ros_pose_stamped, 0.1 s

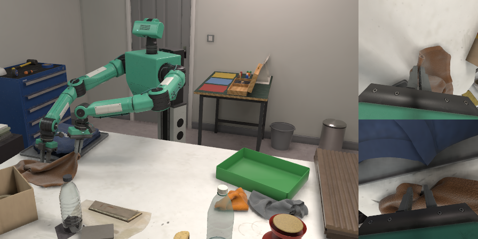R 797 -25 820, 23 2 -97, -40 92 -7, 26. L 716 209 946, 20 -7 -98, 97 -10 21, 5. Base. Camera 1413 1634 1687, -66 -67 -35, -72 70 2
right_pose: {position: {x: 0.7973, y: -0.0247, z: 0.8201}, orientation: {x: -0.205, y: 0.972, z: -0.012, w: 0.115}}
right_gripper: {position: 0.0263}
left_pose: {position: {x: 0.7161, y: 0.2091, z: 0.9460}, orientation: {x: 0.740, y: 0.664, z: 0.052, w: 0.095}}
left_gripper: {position: 0.0051}
base: {forward: 0.0000, left: 0.0000, turn_left: 0.000}

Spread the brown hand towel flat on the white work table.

right_pose: {position: {x: 0.7985, y: -0.0246, z: 0.8197}, orientation: {x: -0.205, y: 0.972, z: -0.012, w: 0.115}}
left_pose: {position: {x: 0.7160, y: 0.2089, z: 0.9461}, orientation: {x: 0.740, y: 0.664, z: 0.052, w: 0.094}}
left_gripper: {position: 0.0070}
base: {forward: -0.0001, left: -0.0003, turn_left: 0.000}
